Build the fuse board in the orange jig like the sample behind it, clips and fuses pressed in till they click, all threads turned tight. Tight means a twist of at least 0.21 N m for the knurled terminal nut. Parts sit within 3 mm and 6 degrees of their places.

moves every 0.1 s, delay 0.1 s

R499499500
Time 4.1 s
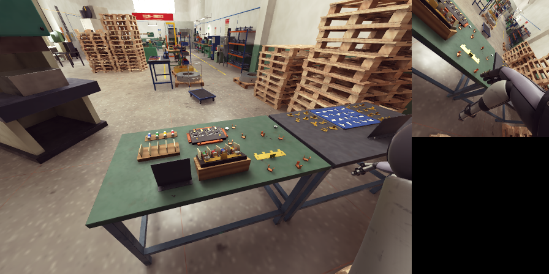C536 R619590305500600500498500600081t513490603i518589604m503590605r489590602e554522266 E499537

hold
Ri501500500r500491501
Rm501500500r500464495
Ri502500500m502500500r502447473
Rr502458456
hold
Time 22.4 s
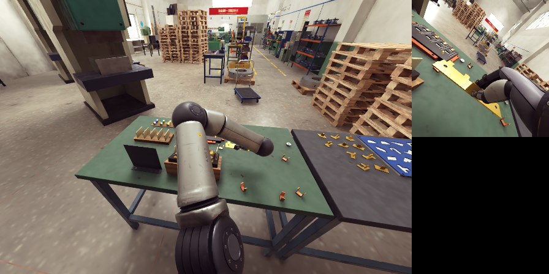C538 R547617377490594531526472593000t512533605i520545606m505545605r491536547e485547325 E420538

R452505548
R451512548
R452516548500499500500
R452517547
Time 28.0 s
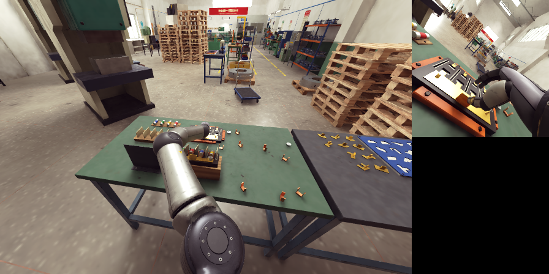C538 R494632430494590542522460589035t512516605i520563606m505563605r492534552e469573327 E420538

R500495499r500500503
R500498499
hold
hold
hold
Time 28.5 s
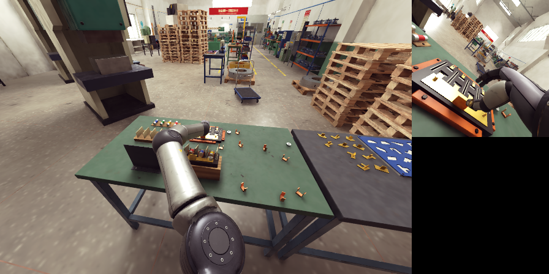C538 R494630430494590542521460589040t512513604i520566606m505565605r491534555e469571326 E420538

hold
R500499500
hold
hold
R499499499
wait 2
B499496501
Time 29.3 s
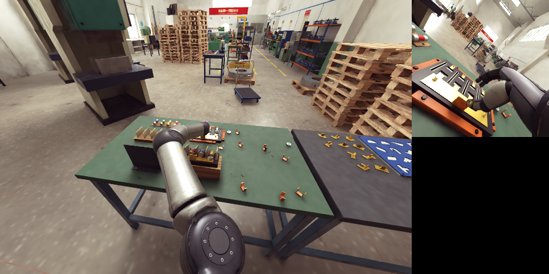C538 R494630430494591542521460589040t512513604i520566606m505565605r491534555e469571327 E420538

B495486501
B489472501
B484458502
B481449503
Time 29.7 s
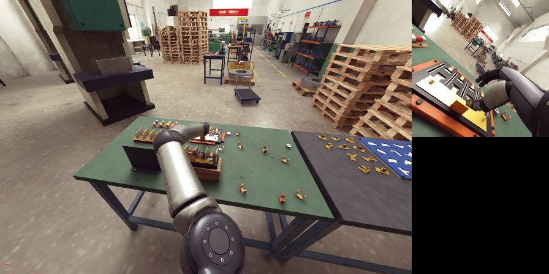C538 R494629431494590543521460589040t512513604i520566606m505565605r491534555e470571328 E420538

B480444503
B480446503
B482451503
B486462502
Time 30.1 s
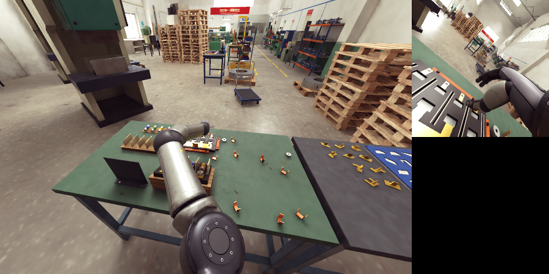C538 R494630430494591542522460589040t512513604i520566606m505565605r491534555e469571326 E420538

B491475501
hold
hold
hold
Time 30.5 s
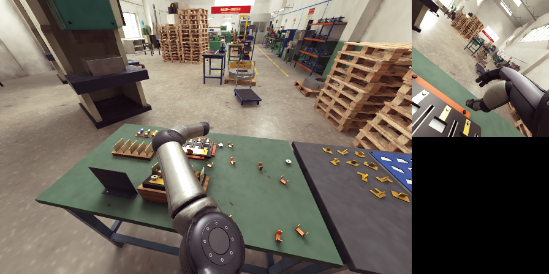C538 R493630429494591542522460589040t512513604i520566606m505565605r491534555e467570325 E420538

hold
hold
hold
hold
